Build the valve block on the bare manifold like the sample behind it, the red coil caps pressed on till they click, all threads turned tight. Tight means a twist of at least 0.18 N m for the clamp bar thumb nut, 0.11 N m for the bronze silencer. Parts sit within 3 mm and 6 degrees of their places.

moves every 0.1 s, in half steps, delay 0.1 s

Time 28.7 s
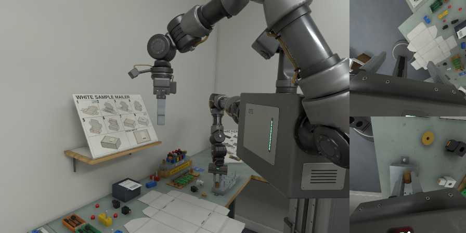C507 R565641546500600500412501547018e566514576 L487524407500600500492500600110e542439365

R500500500500614500500
R500500500501616498500
R500500500501614498500
R500500500502614501500
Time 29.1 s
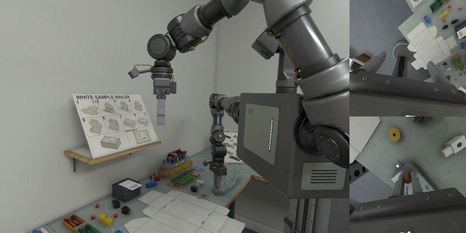C507 R565641547501600500475501597018e566514576 L487524407500600500492500600110e542439365

R500500500502614501500
R500500500500614500500
R500500500500614500500
R501500498501614498500
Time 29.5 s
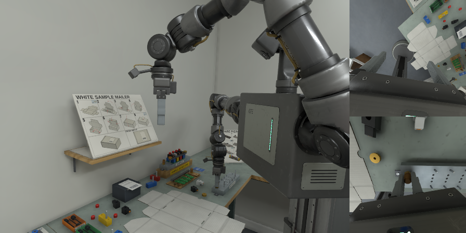C507 R565641547500600500554500584018e566514576 L487524407500600500492500600110e542439365

R501500498501614498500
R501500498501614498500
R501500498501614498500
R501500498501616498500
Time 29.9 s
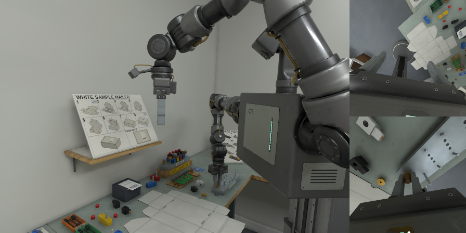C507 R565641547500600500598500517018e566514576 L487524407500600500492500600110e542439365

R501500498500614500500
R499500497500614500500
R499500497501614498500
R498500499500614500500
